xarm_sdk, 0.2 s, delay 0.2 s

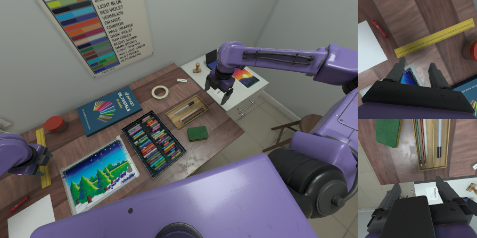R 450 -299 142, 0 0 -100, 93 37 0, 94. L 366 466 83, 11 33 -94, 95 -30 0, 62. Base. Head -17 61. Camera 113 -19 635, 47 -14 -87, -29 -96 0
right.set_servo_cartesian([449.7, -299.0, 141.7, 179.9, 0.0, 111.9])
right.set_gripper_position(847)
left.set_servo_cartesian([365.8, 466.0, 82.8, 179.8, -20.3, 72.4])
left.set_gripper_position(557)
base.move(0.0, 0.0, 0.0)
head.move(-16.8, 60.9)

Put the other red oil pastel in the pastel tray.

right.set_servo_cartesian([449.8, -298.9, 141.9, 179.9, 0.0, 111.9])
right.set_gripper_position(850)
left.set_servo_cartesian([282.0, 566.1, 82.8, 179.9, -27.0, 115.1])
